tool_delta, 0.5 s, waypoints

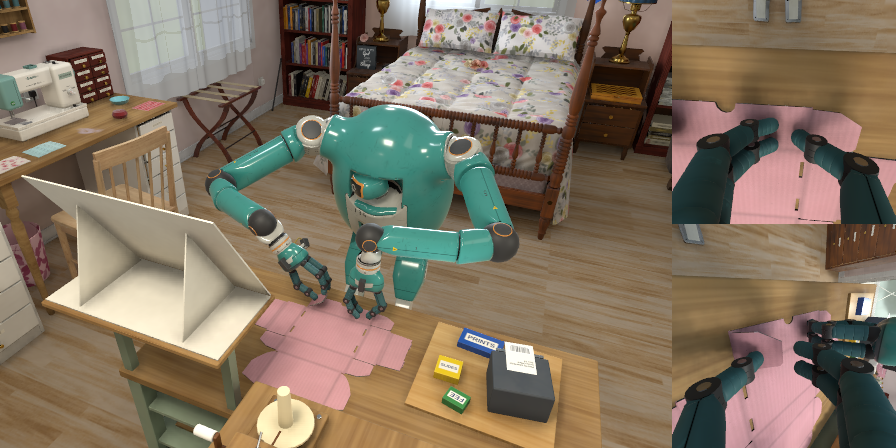R -37 831 1019, 64 72 -29, 66 -70 -29, 31, tips 0 -31 149, 12 18 147, -12 18 147. L 78 867 971, -4 100 1, 92 4 -40, 12, tips 0 16 142, 12 -14 145, -12 -13 145. Base. Camera 884, 0 52 85, 100 -1 0

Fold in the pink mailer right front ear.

R500490533517500500494t500506498i500500500m500500500 L500516478517501500507t500503503i500495502m500495502 B500500499
